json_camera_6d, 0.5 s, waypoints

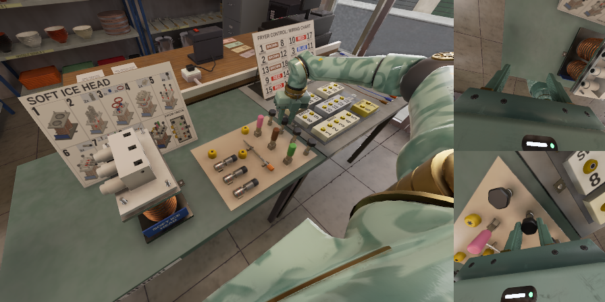R 229 -120 689, 0 65 76, 100 -4 4, 30. L -440 89 251, -1 63 77, 83 -42 36, 75. Base. Camera 519, 0 -65 -76
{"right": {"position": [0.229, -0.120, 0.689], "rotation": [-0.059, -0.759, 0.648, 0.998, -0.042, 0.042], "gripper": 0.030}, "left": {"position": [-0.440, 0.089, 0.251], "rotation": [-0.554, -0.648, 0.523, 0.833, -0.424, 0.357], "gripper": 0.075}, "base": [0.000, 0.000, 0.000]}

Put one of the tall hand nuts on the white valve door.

{"right": {"position": [0.160, -0.177, 0.523], "rotation": [-0.058, -0.762, 0.645, 0.998, -0.044, 0.039], "gripper": 0.000}, "left": {"position": [-0.440, 0.089, 0.251], "rotation": [-0.554, -0.649, 0.523, 0.833, -0.424, 0.356], "gripper": 0.075}, "base": [0.000, 0.000, 0.000]}
